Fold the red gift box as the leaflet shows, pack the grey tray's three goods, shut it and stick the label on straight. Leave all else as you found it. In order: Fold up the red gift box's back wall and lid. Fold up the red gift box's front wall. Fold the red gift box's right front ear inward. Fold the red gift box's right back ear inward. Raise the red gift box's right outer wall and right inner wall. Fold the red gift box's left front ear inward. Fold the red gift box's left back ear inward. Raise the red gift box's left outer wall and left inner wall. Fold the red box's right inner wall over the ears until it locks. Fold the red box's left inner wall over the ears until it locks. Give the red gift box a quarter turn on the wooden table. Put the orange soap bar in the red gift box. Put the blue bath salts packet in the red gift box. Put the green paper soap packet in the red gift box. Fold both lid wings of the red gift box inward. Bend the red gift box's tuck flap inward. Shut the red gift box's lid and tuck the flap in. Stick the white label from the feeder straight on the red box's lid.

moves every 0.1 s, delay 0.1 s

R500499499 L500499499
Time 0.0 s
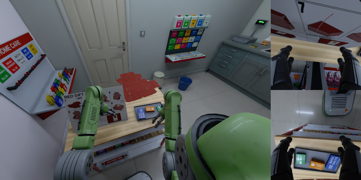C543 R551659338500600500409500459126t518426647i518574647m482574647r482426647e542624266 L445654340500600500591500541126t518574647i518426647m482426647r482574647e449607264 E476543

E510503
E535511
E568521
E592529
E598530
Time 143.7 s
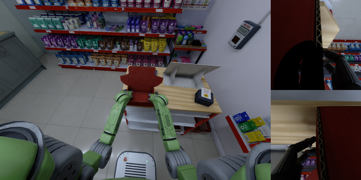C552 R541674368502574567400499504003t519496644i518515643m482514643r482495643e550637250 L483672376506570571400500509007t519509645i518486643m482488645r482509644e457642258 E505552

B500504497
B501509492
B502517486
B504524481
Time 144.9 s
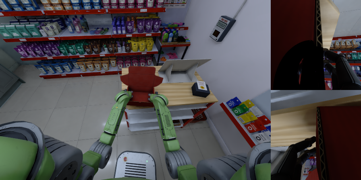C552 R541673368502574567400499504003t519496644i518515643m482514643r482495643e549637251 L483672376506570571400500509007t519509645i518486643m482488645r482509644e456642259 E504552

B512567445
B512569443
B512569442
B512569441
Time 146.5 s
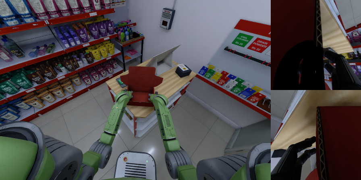C552 R541674368502574567400499504003t519496644i518515643m482514643r482495643e551637250 L484672376506570571400500509007t519509645i518486643m482488645r482509644e458642258 E505552

B502518484
B501511491
B501505496
B501506494
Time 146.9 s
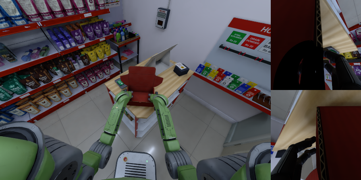C552 R542674368502574567400499504003t519496644i518515643m482514643r482495643e551637249 L484672375506570571400500509007t519509645i518486643m482488645r482509644e458642258 E505552

B503512486
B506522476
B509532466
B511541458
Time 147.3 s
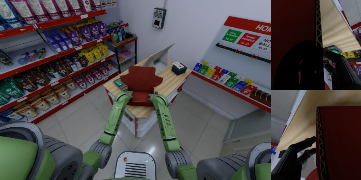C552 R540674368502574567400499504003t519496644i518515643m482514643r482495643e547637251 L482671376506570572400499509007t519509645i518486643m482488645r482509644e454642259 E504552

B513548449
B516553442
B518558436
B519561433
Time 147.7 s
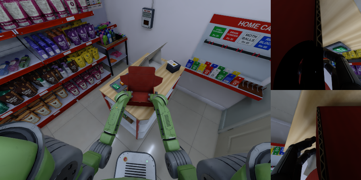C552 R541674368502574567400499504003t519496644i518515643m482514643r482495643e550637251 L483672376506570571400500509007t519509645i518486643m482488645r482509644e457642259 E505552

Lt499493496m501511495r501492496 B519564430
B520564429
B520565429
Lm501511496r501493497 B520563431
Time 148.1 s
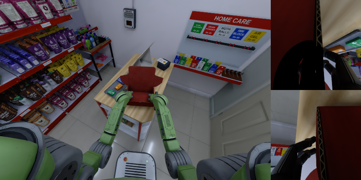C552 R541674368502574567400499504003t519496644i518515643m482514643r482495643e550637250 L483672376506570571400500509007t518509645i518486643m482488644r482509644e457642259 E504552

B518560434
B517556438
B515551445
B513544452
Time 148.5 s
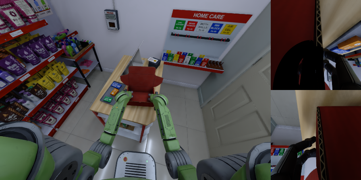C552 R541674368502574567400499504003t519496644i518515643m482514643r482495643e551637250 L484672376506570571400500509007t518509645i518486643m482488645r482509644e458642259 E505552

B510536461
B507528470
L503498498 B505519480
B503509489
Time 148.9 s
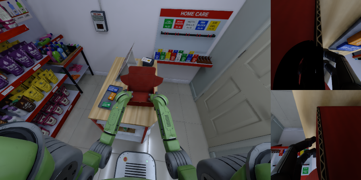C552 R542674368502574567400499504003t519496644i518515643m482514643r482495643e551637249 L484672375506570571400500509007t518509645i518486643m482488645r482509644e458642258 E505552

hold
hold
hold
hold
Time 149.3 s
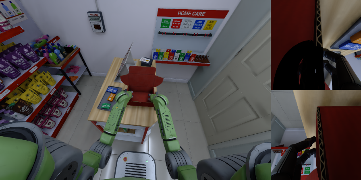C552 R541674368502574567400499504003t519496644i518515643m482514643r482495643e550637249 L484672376506570571400500509007t518509645i518486643m482488645r482509644e457642258 E505552

hold
hold
hold
hold
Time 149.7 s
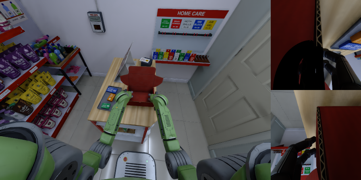C552 R541674368502574567400499504003t519496644i518515643m482514643r482495643e550637250 L483672376506570571400500509007t518509645i518486643m482488645r482509644e457642259 E505552

hold
R506509499 L506509500
R510519500 L510519501
R510522500 L510522501
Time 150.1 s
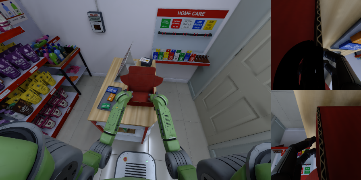C552 R542675368502574567400499504003t519496644i518515643m482514643r482495643e550637250 L484673376506570571400500509007t518509645i518486643m482488645r482509644e457642259 E504552

R507518500 L507518500
R503515499 L504515500
R501511498 L501511499
R500506498 L500506498
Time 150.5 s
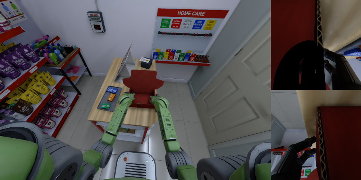C552 R545683368502574567400499504003t519496644i518515643m482514643r482495643e550639249 L487681376506570571400500509007t518509645i518486643m482488645r482509644e457643259 E505552

hold
hold
L500499499500500500500
L500499499
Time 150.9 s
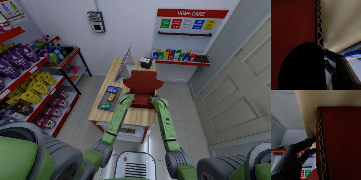C552 R545685368502574567400499505003t519496644i518515643m482514643r482495643e550639250 L487683377506570571400500509007t518509645i518486643m482488645r482509644e458643259 E505552

R500501498501500500500
hold
Rt500515491i500476489m500477488r500524486 Lt500495498m500510496r500494497
Rt500507497i500490496m500490496r500511495 Lt500498499m500504499r500497499
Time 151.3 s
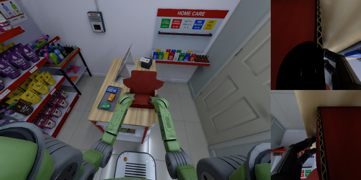C552 R545684368502574567400499505003t519496644i518515643m482515643r482495644e550639249 L487683377506570571400500509007t518509645i518486643m482488645r482509644e458643260 E505552

Rt500499500i500500501m500500501r500500501 Lt500501500i500499500m500499500r500501500
Rt500499500i500501500m500501500r500499500 Lr500501500
Rt500498500i500501500m500501500r500499500 Lt500501500i500498500m500498500r500502500
Rt500498499i500502499m500501499r500498499 Lt500502500i500497500m500498500r500502500
R500501499t500495500i500504501m500504500r500495500 Lt500505500i500495501m500495500r500504500
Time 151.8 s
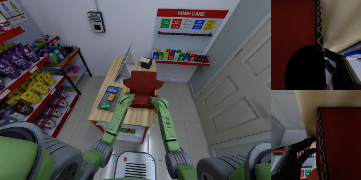C552 R545684368502574567400499504008t519493645i518517643m482517644r482493645e550639249 L487682377506570571400500509010t518511645i518485643m482486645r482511644e458643260 E505552

Rt500488501i500511502m500510501r500486501 Lt500509501i500493503m500494501r500507502
Rt500488502i500514503m500509502 Lt500508501i500494503r500507502
Rt500491502i500515504m500506502r500491502 Lt500506501m500496501r500506502
Ri500514503m500501501 Li500499501r500504501
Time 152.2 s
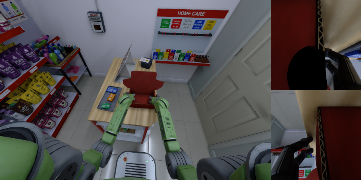C552 R545684368502574567400499504024t519483645i518523644m482524645r482483645e550639249 L487682377506570571400500509024t518519646i518478645m482481646r482517645e457643260 E505552

Ri500513503m500498501r500498501 Li500501501
Rt500499500i500512502m500496500
Ri500511502 Lr500501500
Ri500510502
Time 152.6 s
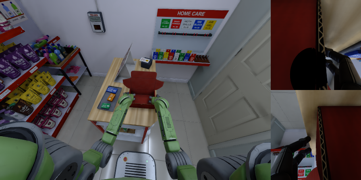C552 R545684369502574568400498504035t519479647i518530646m482524646r482479646e550639250 L487682377506570571400500509028t518521646i518478646m482479646r482521646e457643260 E505552

Rm500499500
hold
Ri500508502 L499500500
hold
Ri500507502
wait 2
R499503499i500506501
Re500503500 L500499500e500504499
Re500508501 Le500508500
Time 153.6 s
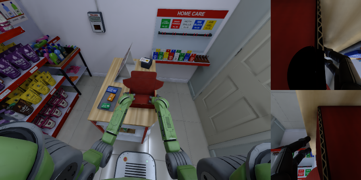C552 R545684369502574568400498504038t519478647i518532647m482522646r482478646e550639250 L487682377506570571400500509027t518521646i518478646m482479646r482521646e457643260 E505552

Re500512501 Le500513500
Ri500505501e500514501 Le500515501
Re500515501 Le500515501
Re500514501 Le500513501
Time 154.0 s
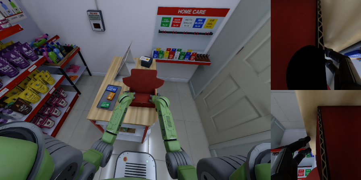C552 R545678369502574568400498504037t519478647i518531647m482522646r482478646e550638250 L487677377506570571400500509027t518521646i518478646m482479646r482521646e458642260 E505552

Ri500505502e500511501 L499500500e500511501
Ri500504502e500507501 Le500507500
hold
hold
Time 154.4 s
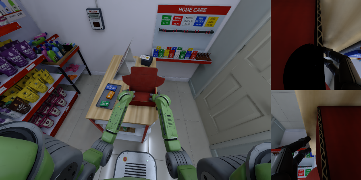C552 R545674369502574568400498504037t519478647i518531647m482522646r482478646e550638250 L487673377506570571400500509027t518521646i518478646m482479646r482521646e458643261 E505552

Ri500504501
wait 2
R500489496 L500486496t501506500i500495500m500494500r500506500
R499472492i500503500 L499470492t501511500i500489500m500488500r500511500
R499451490500500499500i500499499 L497454488t500516500i500484500m500484500r500516500
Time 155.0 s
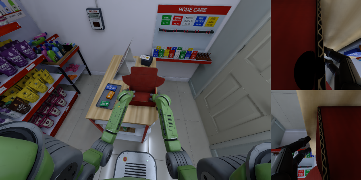C552 R545671367502574567400498504040t519478647i518534648m482522646r482478646e550638249 L487669376506570571400500509033t518525646i518476646m482476646r482524646e458642260 E505552

R500441488498499498500i500495499 L493448487498501500500t500513500i500486500m500486500r500514500
R506443495492494494500i500493499 L478461494489503502500
R513452505486488489500i500493499 L460482503479506505500
R522464510480482486500i500494499 L447502508472508506500
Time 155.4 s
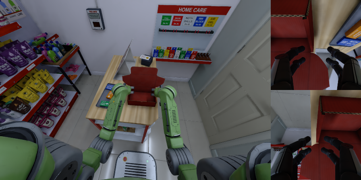C552 R546649365503578562400504499035t519478647i518529647m482522646r482478646e550633254 L481653373507577564401499512062t519539646i518461647m482461646r482539646e458639264 E505552

R527472509476478486500i500495500 L440513509469509507500
R531476505475476488500i500496500 L437518505468510507500
R532478501475476490500 L439518501469509507500
R530480500475475493500 L449515498474508506500
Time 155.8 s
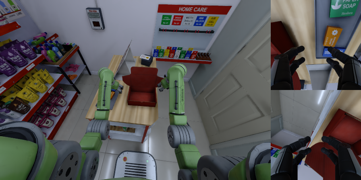C552 R558639366503594535408516464029t519478647i518523646m482522646r482478646e552618274 L456659373505597525403499526063t519540646i518461646m482460646r482540646e454628283 E505552

R526481501476475496500 L462511498480506505500
R520486502480478499500 L480507498489503503500
R515490501485484500500e508456525 L494502499e498496506
R508495499491491500500e504471513 Le501501503
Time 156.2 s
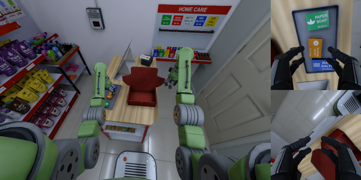C552 R567633367501600505427504432028t519478647i518522646m482522646r482478646e558599291 L443664373501600500406501533063t519540646i518460646m482460646r482540646e449618297 E505552

Re501489506
hold
hold
hold
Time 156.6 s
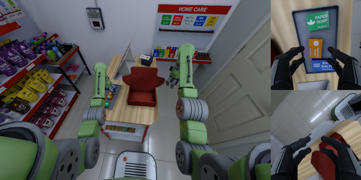C552 R568631367501600500430500429028t519478647i518522646m482522646r482478646e558591294 L443663373501600501405501533063t519540646i518460646m482460646r482540646e448618297 E505552

hold
R500500500
R500500499 L500499499
R500500499
